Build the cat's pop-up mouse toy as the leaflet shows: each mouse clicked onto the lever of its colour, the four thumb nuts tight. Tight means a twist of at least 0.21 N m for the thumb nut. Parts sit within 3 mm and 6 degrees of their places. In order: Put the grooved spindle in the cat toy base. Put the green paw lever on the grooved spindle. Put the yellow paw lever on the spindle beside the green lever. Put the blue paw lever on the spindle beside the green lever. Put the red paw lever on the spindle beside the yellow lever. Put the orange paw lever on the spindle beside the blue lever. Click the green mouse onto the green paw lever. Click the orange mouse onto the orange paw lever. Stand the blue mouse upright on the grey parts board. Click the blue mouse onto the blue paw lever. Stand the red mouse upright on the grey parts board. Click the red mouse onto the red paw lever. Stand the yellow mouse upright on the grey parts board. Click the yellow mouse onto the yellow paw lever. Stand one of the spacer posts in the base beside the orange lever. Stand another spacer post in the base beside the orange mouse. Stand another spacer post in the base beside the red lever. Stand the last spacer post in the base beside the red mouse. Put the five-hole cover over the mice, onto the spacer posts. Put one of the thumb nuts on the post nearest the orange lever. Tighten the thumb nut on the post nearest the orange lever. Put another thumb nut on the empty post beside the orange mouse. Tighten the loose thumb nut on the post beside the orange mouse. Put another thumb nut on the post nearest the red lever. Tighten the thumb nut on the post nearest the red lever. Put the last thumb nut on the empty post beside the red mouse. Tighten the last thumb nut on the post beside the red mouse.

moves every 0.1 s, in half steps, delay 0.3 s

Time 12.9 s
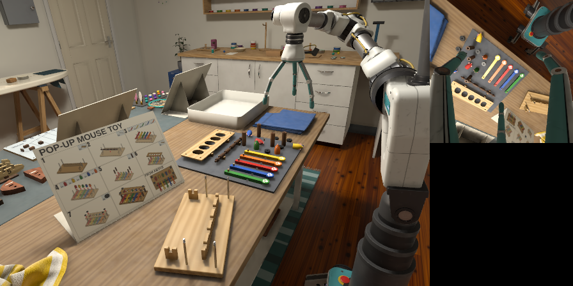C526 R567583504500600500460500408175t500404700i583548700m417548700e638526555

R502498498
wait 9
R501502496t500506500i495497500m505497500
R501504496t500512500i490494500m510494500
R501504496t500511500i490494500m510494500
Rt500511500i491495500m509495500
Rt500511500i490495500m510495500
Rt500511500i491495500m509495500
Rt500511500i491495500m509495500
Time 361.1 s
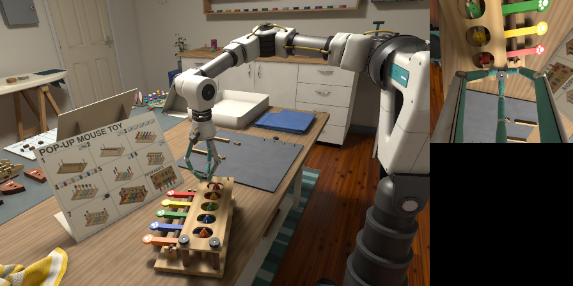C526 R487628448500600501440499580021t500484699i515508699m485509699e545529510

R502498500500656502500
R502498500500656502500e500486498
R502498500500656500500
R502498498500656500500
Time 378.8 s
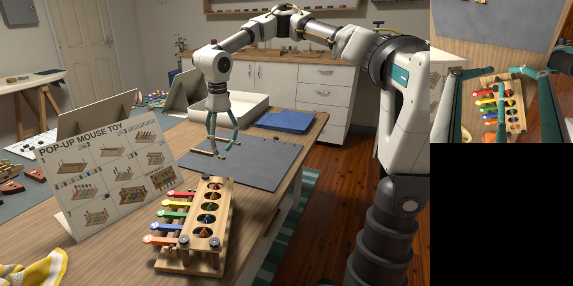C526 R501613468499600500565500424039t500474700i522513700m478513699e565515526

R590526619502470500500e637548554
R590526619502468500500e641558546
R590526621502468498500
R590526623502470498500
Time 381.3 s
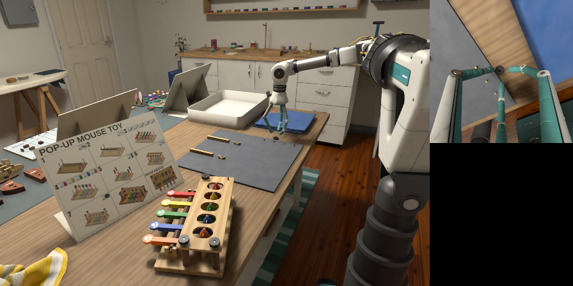C526 R571643568500600500600500499040t500474700i523513700m477513699e653547539

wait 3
R502514498498500498500
R502530498
R502544498e472482512
R502544498e474482510
R502532496
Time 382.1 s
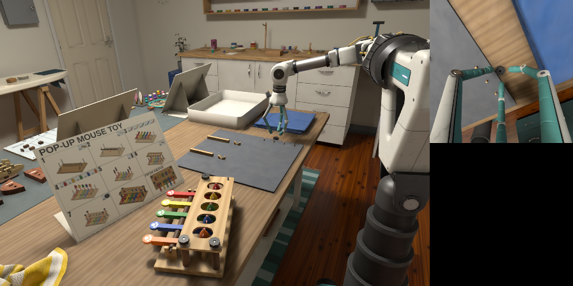C526 R571644568500600500600500499040t500474700i523513700m477513699e653547539

Rt500503500i497499500m502498500
R502504498500498500500t500509500i492496500m507496500
Rt500505500i491495500m508494500
R500498498t500506500i496497500m503497500
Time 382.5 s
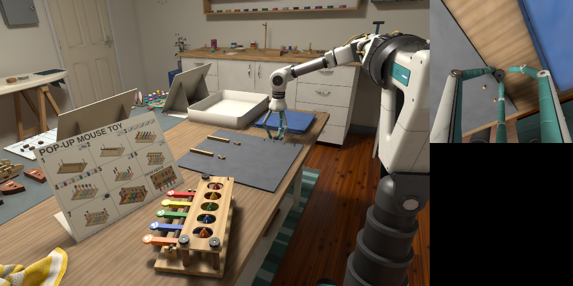C526 R571651568501600499600499499039t500475700i523513700m478514699e649544541

Rt500502500m500499500
Rt500506498i495497498m505497498
Rt500509497i489494496m511493496
Rt500508497i490495496m510494496
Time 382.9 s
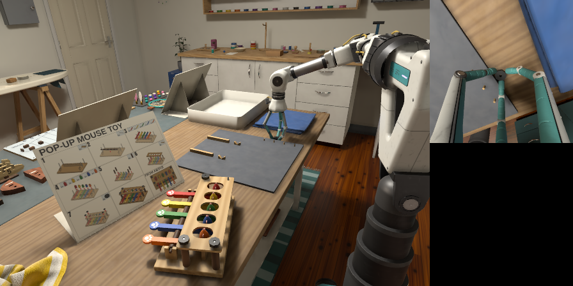C526 R571651568501600499600499500024t500481700i516509700m484510700e649544541

Ri491495497
hold
hold
R502472496
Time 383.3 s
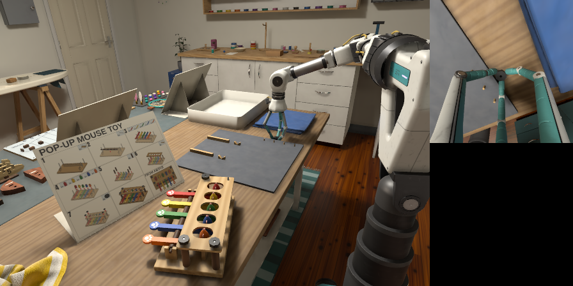C526 R571652568501600499600499500022t500483699i514509699m485510699e649544541

R500448492500498502500
R486424470500476502500
R471418440500452500500
R455430411500424500500
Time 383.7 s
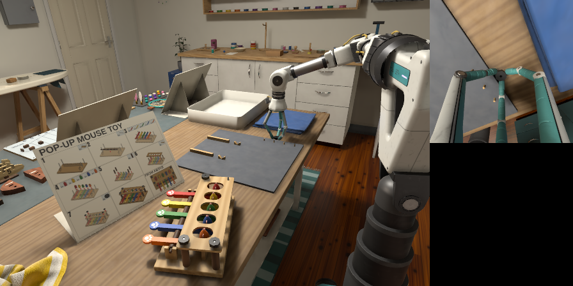C526 R571650568501600499600499500022t500483699i514509699m485510699e649544541

R445450391500406500500
R440466379500396500500
R438474375500392500500
R438478373500392500500
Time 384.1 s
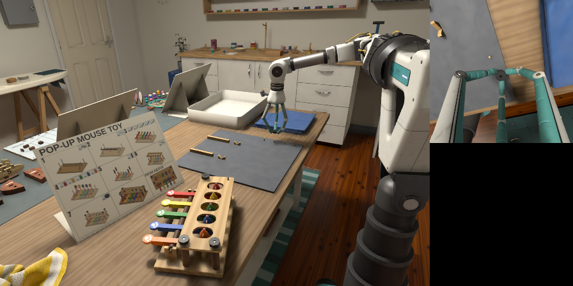C526 R566638558500600500596500529022t500483699i514509699m485510699e651544540

R436478373498392500500t500508498i491493497m510492497
R438478373498392500500t500509498i489493496m511491496
R438478373498392500500t500508498i490494497m510492497
R438478373498392502500t500509497i489494496m511492496
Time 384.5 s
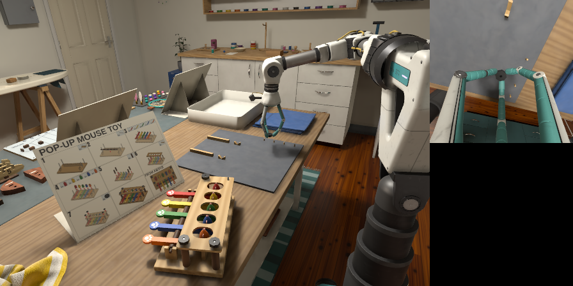C526 R555634538500600501562499579022t500483699i514509699m485510699e643541543

R438478373498392502500t500507498i492495497m509494497e396478507
R436478373498392502500e390470503
R436476375500392502500
R438478375500392500500
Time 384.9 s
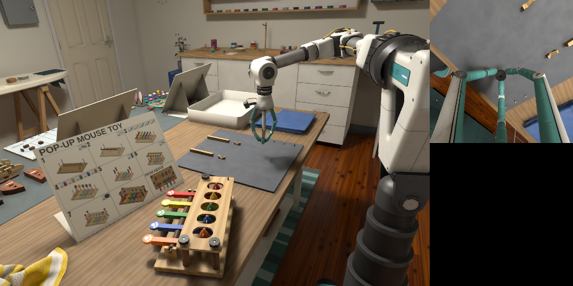C526 R545631518500600500504500600022t500483699i514508699m484509699e628539545

R440478375500392500500
R438478373500390500500
R438478373500390502500e376476466
R438478373500392502500e377476458
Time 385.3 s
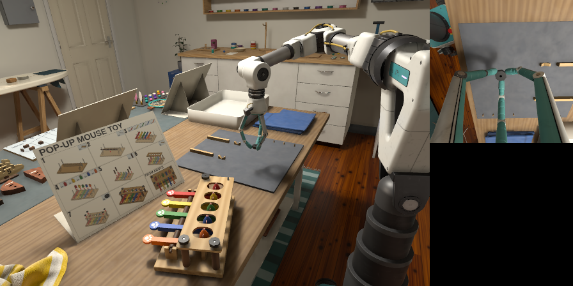C526 R534627497500600500445500583022t500482699i514508699m484509699e608533545

R438478375500392502500e375478446
R438478373500392500500
R438478373500392500500
R438480375500392500500
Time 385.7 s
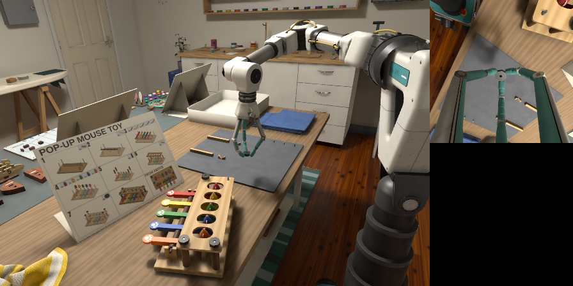C526 R523624477499600500406499535022t500482699i514508699m484509699e585529539

R442484379500396502500
R453498401498414502500e421498435
R465510426498436502500e445506453
R481514456500464502500
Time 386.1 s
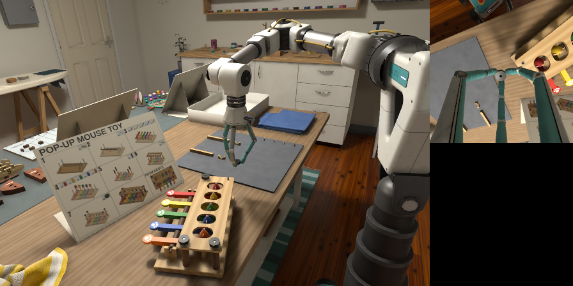C526 R512621456500600500403500474022t500482699i514508699m484509699e564527527

R494510478500482502500
hold
hold
hold
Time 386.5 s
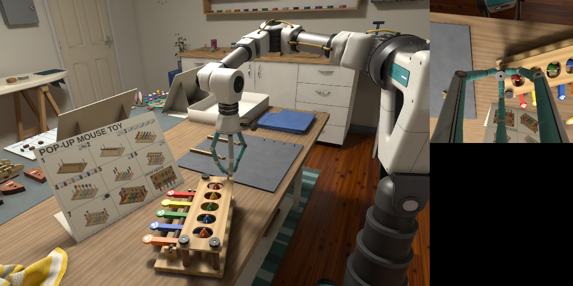C526 R507623445499600500418499443022t500482699i514508699m484509699e553527518

hold
hold
hold
R502498500
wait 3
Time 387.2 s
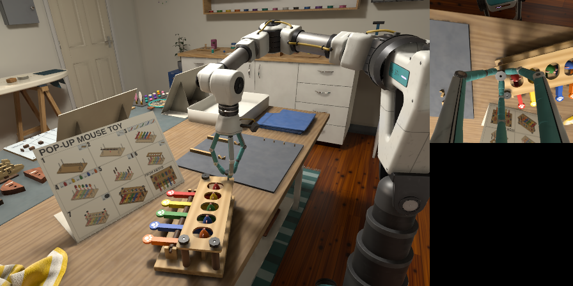C526 R506623444499600500419499441022t500482699i514508699m484509699e552527517

hold
R500500498
R498504498
R496508498502502498500
R498510498
R500512498
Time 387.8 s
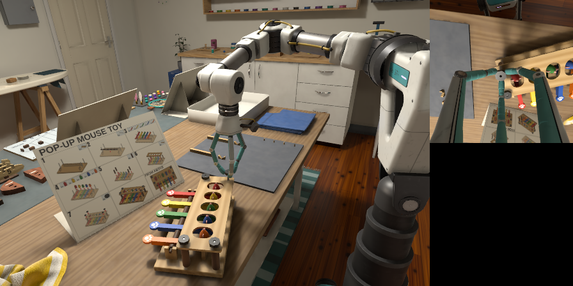C526 R506623444499600500419499441022t500482699i514508699m484509699e552527518

R500512498500500500500i493494497
R500512498
R500510498
R502510498
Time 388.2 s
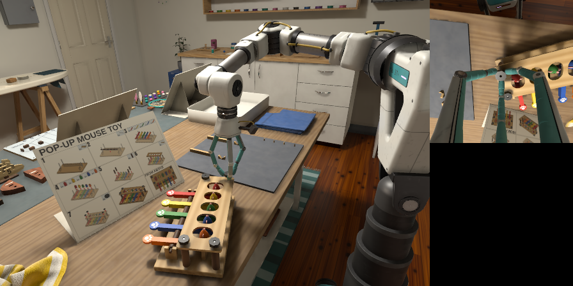C526 R506625445500600500419500442022t500482699i514508699m484509699e551528517

R502506498
hold
R502498498t500508498i491495497m510493496
Ri490494497m511492496
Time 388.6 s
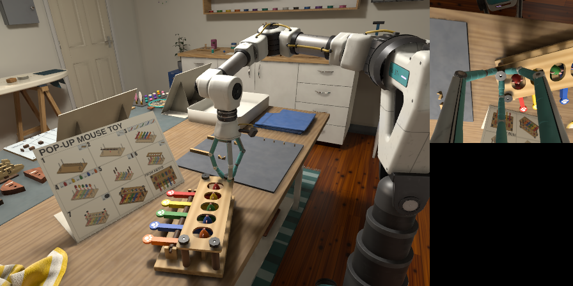C526 R506627445500600500419500442022t500482699i514508699m485510699e551529517

hold
Rt500509497
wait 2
R502498498500548500500t500507498i493495497m509493496
R500498498500598500500t500508498i490494497m511492496
R500498498500636500500t500509498
R500498498500648500500i489494496e502496502
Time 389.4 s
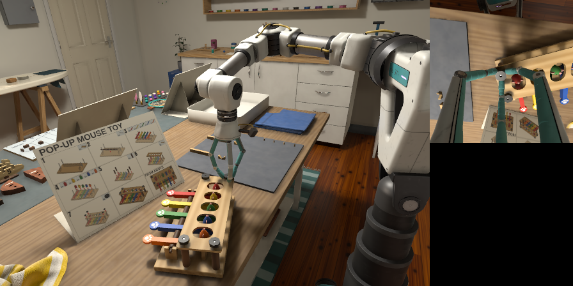C526 R506627445499600500418500443022t500482699i514508699m485510699e551529517

R500498498500652502500m510491496
R500498498500654502500t500510497i487493495m512489495
R500500498500654500500t500512496i485493494m513488494e500496500
R500498500500656500500t500513496i484492494m515487494
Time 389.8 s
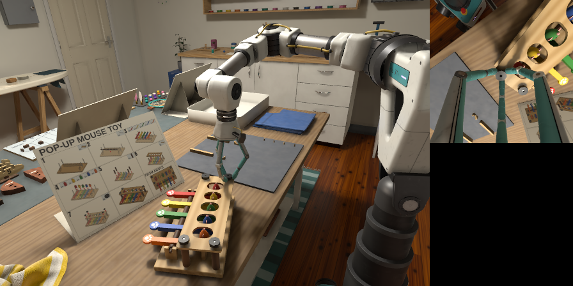C526 R505627445500600500401500512022t500483699i515508699m485510699e551530517

R500498500500656500500
R502498500500654500500i485491494
R502498500500654500500e504498504
R502498500500654500500
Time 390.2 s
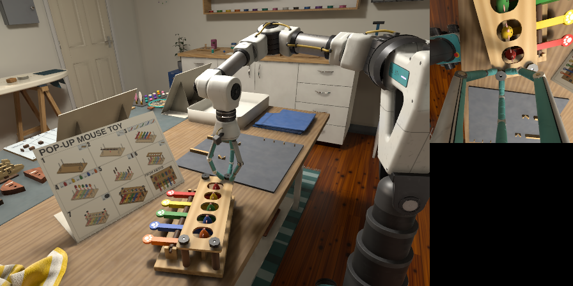C526 R505627445500600501446500584021t500483699i514508699m485510699e551529516

R502498500500654502500
R502498500500656502500e506494506
R504498500500656500500
R504498498500656500500
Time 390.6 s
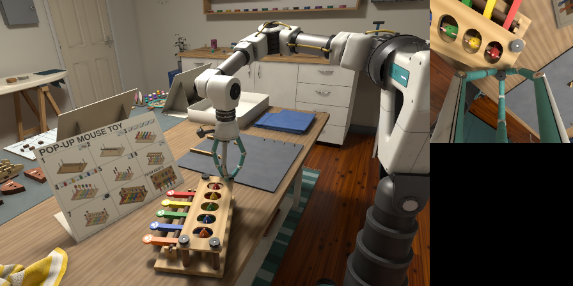C526 R505627445501600500531500595021t500483699i514508699m485510699e551528516

R504498498500654500500e502492500
R504498498500654500500
R504498498500654500500
R504500496500654500500
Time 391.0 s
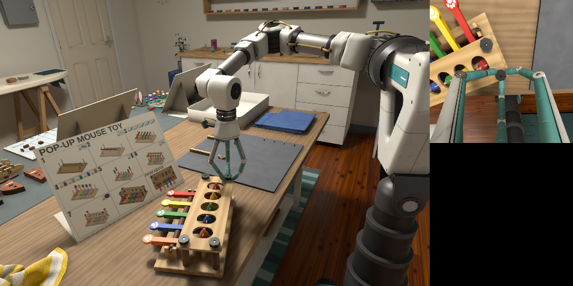C526 R506627445500600500593500537021t500483699i514508699m485510699e551527517

R504500496500654500500e502494502
R502498496500656500500
R502498496500656500500
R502498496500656500500e500490498
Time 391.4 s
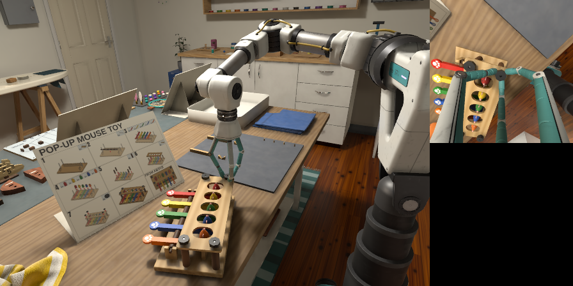C526 R506627445500600499588500452021t500483699i514508699m485510699e551526517

R502498496500654500500m514486494
R502498496500646500500t500510497i489493496m511490495
R502500496500606500500t500503499i496498499m504497499
Rt500499500i501500500m500501500
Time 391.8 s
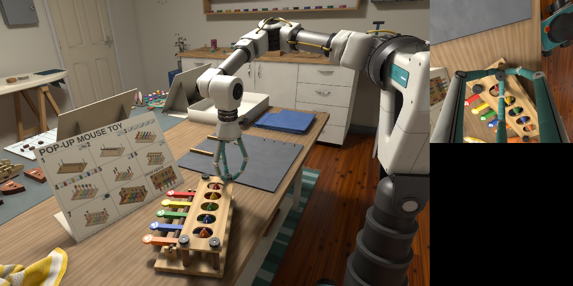C526 R506627445499600500518500402021t500483699i514508699m485510699e551525516

Rt500499500i501501500m499501500
R502498498500500500500t500498500i501501500m499500500
R500498498500454500500t500498500i502501500m498500500e502500502
R500496498500404500500t500495500i505502500m496501500
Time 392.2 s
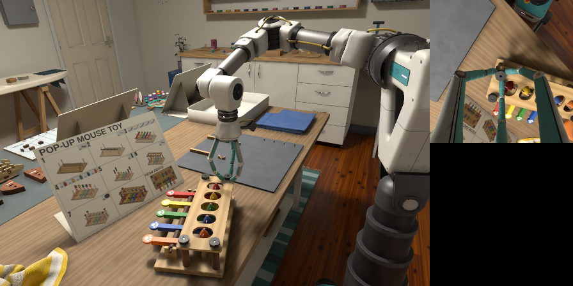C526 R506628445499600500462500407025t500481699i515509699m484511699e551524515

R500494498500366500500i505502500m496502500
R500494498502350500500m497501500
R498494500502346500500i502501500m499500500e502510504
R498494500502344500500
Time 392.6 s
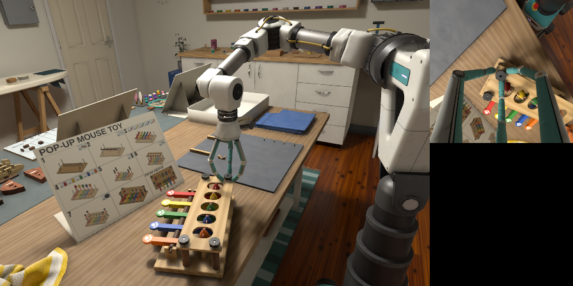C526 R506627445499600500493500400032t500477699i519511699m481512699e551524515

R500496498502344500500
R502496498500344500500e502504502
R502498498500344500500
R502498498500344500500
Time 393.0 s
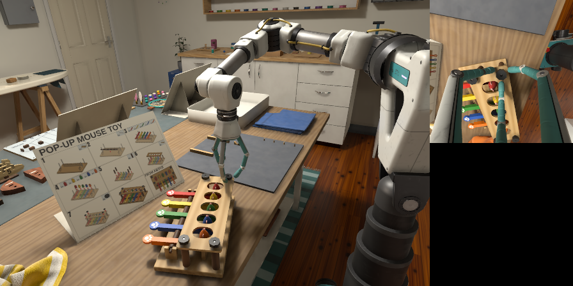C526 R506627445500600500572500431036t500476699i521512699m479513699e551525516

R502498498502344500500
R502498498502344500500
R502498498500344500500e504506506
R502498498500344500500
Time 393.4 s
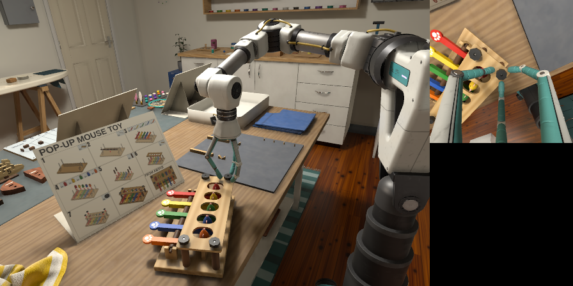C526 R506627445500600500599500512036t500476699i521512699m479513699e551526516

R500498498500344500500
R500496498500344500500
R502498496500344500500e502504502
R502498498500344500500
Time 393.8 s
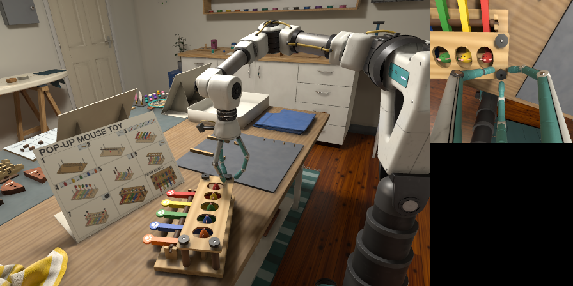C526 R506627445500600500543500590036t500476699i521512699m479513699e551528516

R502498498500344500500
R502498498500344500500
R502498498500344500500e502504502
R502498498502344500500
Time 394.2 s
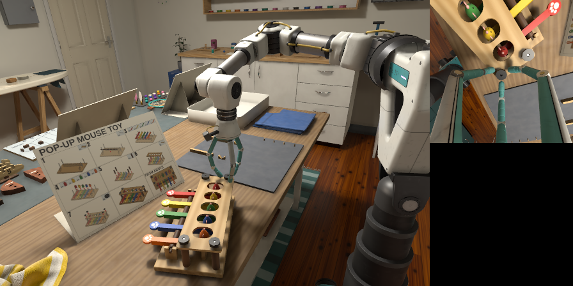C526 R506627445500600500467500594036t500476699i521512699m479513699e551528517

R502498496502344500500
R502500496500344500500
R500500498500344500500e504510506
R500500498500352500500t500502500i498499500m502499500
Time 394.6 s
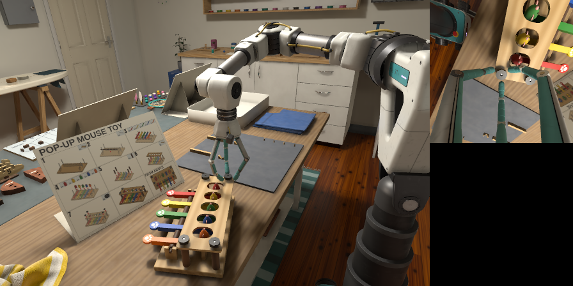C526 R506627445500600500406500534036t500476699i521512699m479513699e551529517

R500498498500392500500t500505500i496498500m504498500
R502498496500438500500m504498500
R502498498500476500500t500505500i496498500m504497500
Rt500505500i496498500m504497500
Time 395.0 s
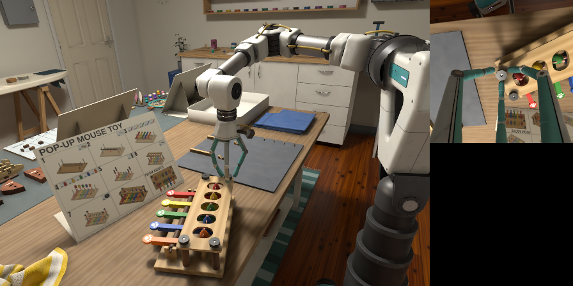C526 R506627445500600500417500445032t500478699i520511699m481511699e551530517

Rt500500501i496498500
Rt500503499i496498499m504497499
Rt500509496i490494496m511494496
Rt500514494i484491493m517491493
Rm517490493
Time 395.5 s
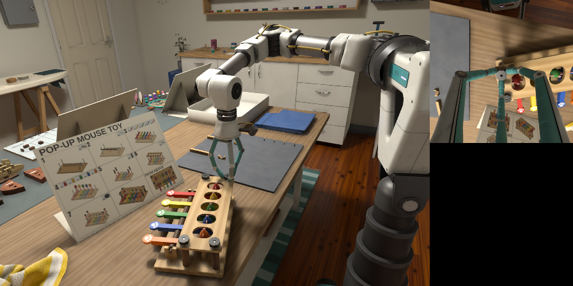C526 R506627445500600500423500436022t500483699i515509699m485509699e552531517

Rt500512496
R500498498500526500500
R500498496500574500500e502494502
R500498496500618500500
R500496496500644500500
R500498496500652500500i483494495m515489494
R500498496500654502500e500492498
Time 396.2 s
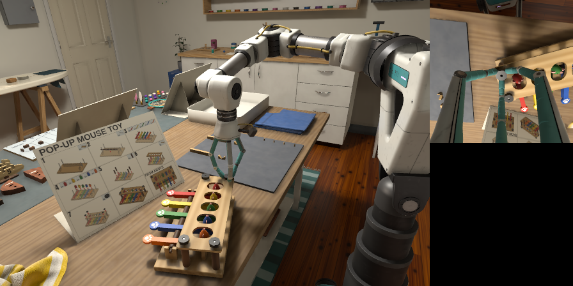C526 R506627445500600500414500448021t500483698i516507699m486509699e552531517

R500498496500656502500
R500498498500656502500
R500498498500656500500
R500498498500656500500e500496500
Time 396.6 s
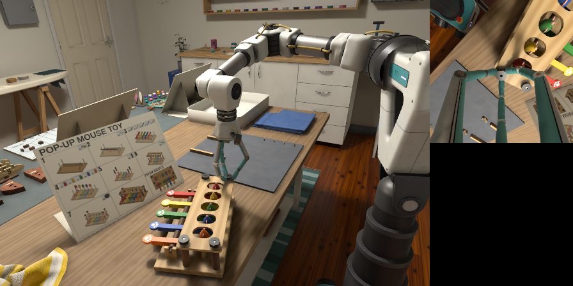C526 R506627445500600500404500528021t500483698i515508699m485509699e551530517

R500498498500658500500
R500498498500658500500
R500498498500656502500
R500498498500656502500e502498502
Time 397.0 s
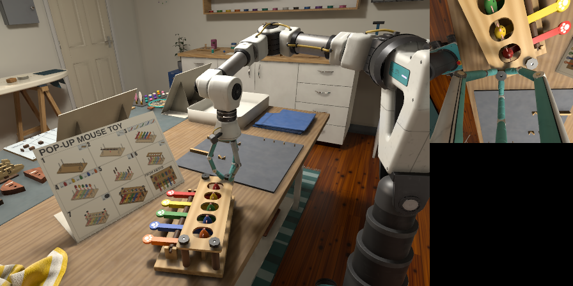C526 R505627445500600500462499592021t500483698i514508699m485509699e551529516

R500498498500656502500
R500498498500656502500e504492504
R500498498500656500500
R502498498500656500500
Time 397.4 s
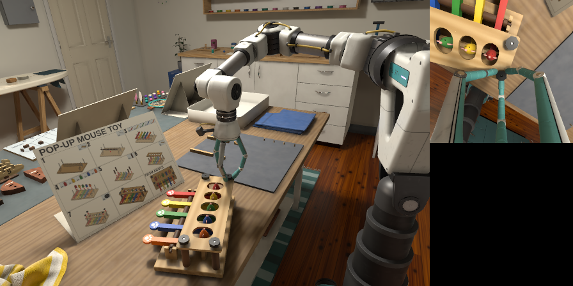C526 R505627445500600501548500588021t500483698i514508699m485509699e551528516

R502498498500658500500e504494504
R502498498500658502500t500511497i483493493m516488493
R502498498500656502500
R502498498500656502500e502490500
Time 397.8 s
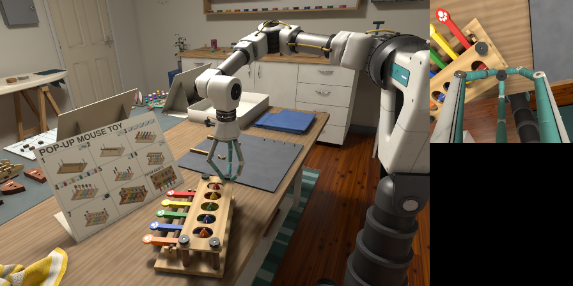C526 R505627445500600501598500518021t500484698i515508699m485509699e550527516

R502498498500656500500
R502498498500656500500
R502498498500656500500
R502498498500656502500e504494504
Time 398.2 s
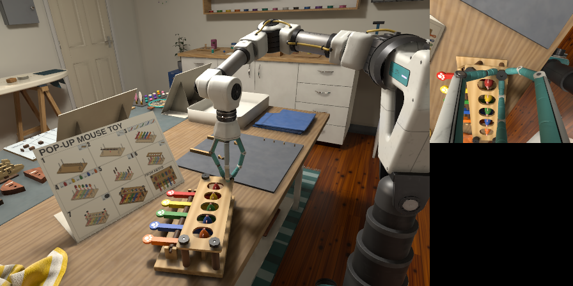C526 R505628445500600500576500435021t500484698i515509699m485509699e551526516

R502498496500630502500t500505498i491496497m508494497
R500498496500582500500t500499500i500500501m500500501
R500498498i501501500m499500500
R500498498500514500500t500499500i501502500m498501500
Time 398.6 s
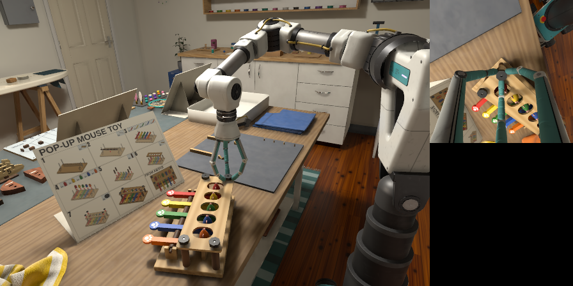C526 R506628445500600500497500400021t500484698i515508699m485509699e551525515

R502498498500478500500t500499500
R502496498500428500500t500498500i501502500m497501500
R502496498500384500500t500497500i502502500m497502500e502504502
R502494498500358500500
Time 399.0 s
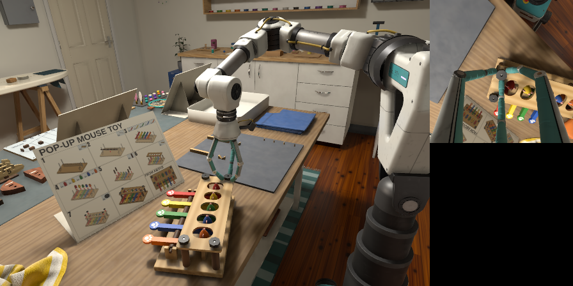C526 R505627445500600500462500407025t500481699i518509699m484510699e550524515

R500494496500348500500t500498500i502501500m498501500
R500496496502344500500t500498500
R500498498502344500500e502506504
R502498498502344500500t500499501m499500500
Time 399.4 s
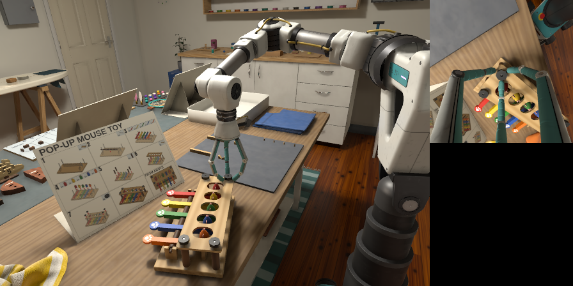C526 R506627445500600500513500401032t500478699i519511699m481512699e551525515

R502498498500344500500i501501500
R502498498500344500500
R502498498500344500500e506508508
R502498498500344500500
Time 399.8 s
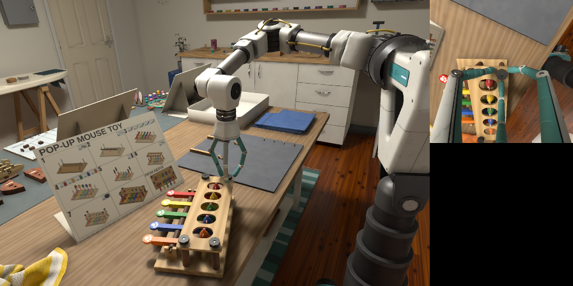C526 R505627445500600501585500448035t500476699i521512699m479512699e551526516

R502496498500344500500
R502498498500344500500e502506502
R500498498500344500500
R500498498500344500500
